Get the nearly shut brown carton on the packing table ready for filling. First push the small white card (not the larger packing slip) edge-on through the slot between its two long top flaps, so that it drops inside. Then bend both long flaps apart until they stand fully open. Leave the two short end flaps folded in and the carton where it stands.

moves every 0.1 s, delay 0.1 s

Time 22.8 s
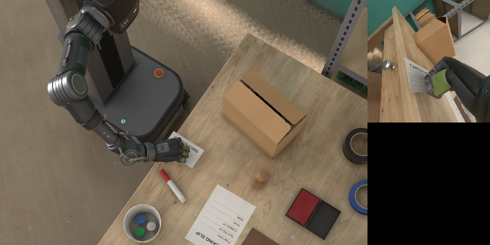C571 R483999399547588493585457530000t523546576i520554610m506550570r488546564l473544558e402912423

R486503503i501495498
R490499502e492496503
R494489501i500497499e494490505
R497476502i500498499e496480510
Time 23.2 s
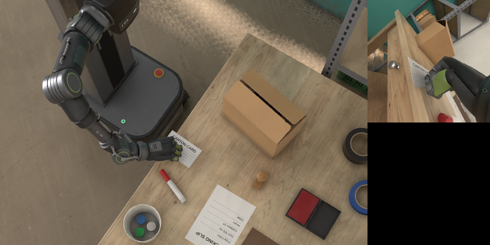C571 R477999400547588493585457530000t523546576i521553610m506550570r488546564l473544558e399911424

R498461503e499469516
R497460505i500501501e503467518
R498475503
Ri500502501
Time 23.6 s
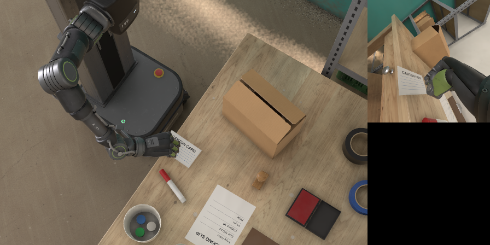C571 R476987401547588493585457530000t523546576i521551609m506550570r488546564l473544558e398900430

hold
R501500500
Ri500499500
hold
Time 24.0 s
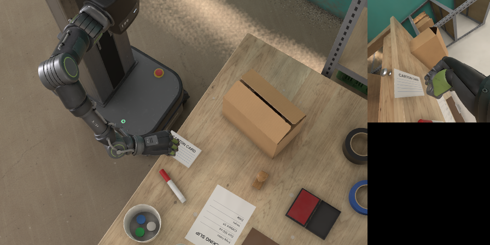C571 R476985401547588493585457530000t523546576i521553610m506550570r488546564l473544558e399898431

hold
R501499502i500499500
hold
hold
